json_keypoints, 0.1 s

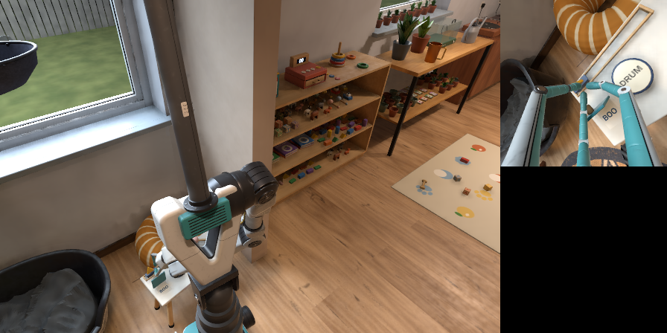R 530 75 335, 51 20 -83, -78 -30 -55, 12, tips 0 -12 200, 11 6 200, -11 6 200. Base. Camera -498 201 1726, 65 -43 -63, -55 -84 0
{"arm": {"points": [468.5, 51.2, 435.0, 542.7, 79.5, 343.6, 517.8, 70.1, 326.1], "thumb": [0.0, -11.7, 199.7], "index": [11.0, 6.4, 199.7], "middle": [-10.9, 6.4, 199.7]}, "base": [0.0, 0.0, 0.000]}

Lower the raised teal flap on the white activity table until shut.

{"arm": {"points": [428.1, 42.8, 429.7, 498.2, 69.8, 335.5, 481.5, 63.5, 323.7], "thumb": [0.0, -5.7, 199.7], "index": [6.0, 3.4, 199.8], "middle": [-5.9, 3.4, 199.8]}, "base": [0.0, 0.1, 0.000]}
